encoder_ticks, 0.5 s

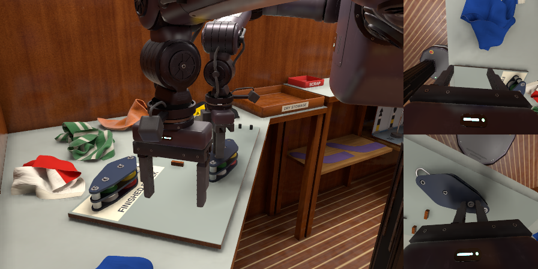R joints 95 7 -108 99 -72 2 153, 390 31 81, 0 0 -100, -48 88 0, 22. L joints 122 76 -126 120 -82 4 42, 385 347 147, 0 0 -100, 100 1 0, 79. Torso joints 732. Base. Camera 223 736 416, 27 -89 -37, -96 -29 0
3125,2130,825,3179,1224,2069,3787,22,3441,2914,609,3412,1116,2092,2528,79,732,0,0,2048

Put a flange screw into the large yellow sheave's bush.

3242,2286,737,3313,1292,2113,3463,15,3442,2914,610,3412,1115,2093,2528,79,731,0,0,2048
